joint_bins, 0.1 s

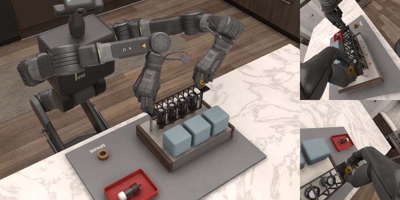R joints 135 -3 -104 63 97 -114 119, 528 -12 187, 0 0 -100, 44 -90 0, 17, tips 13 30 124, 23 62 125, 6 61 125, -10 42 56, -22 42 51. L joints 118 39 -82 61 127 -96 -55, 551 217 188, 0 -1 -100, -4 100 -1, 17, tips 16 -30 124, 24 -61 125, 6 -62 126, -10 -43 56, -22 -41 51. Torso joints 198. Base. Camera 1252 -613 1076, -57 47 -67, 64 77 -1

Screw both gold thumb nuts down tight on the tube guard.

130 132 129 137 126 135 120 44 127 124 129 128 130 128 128 130 129 128 128 128 128 127 129 130 132 126 136 125 135 141 43 128 132 129 128 125 128 128 126 129 128 128 128 128 128 129 128 128 128 128
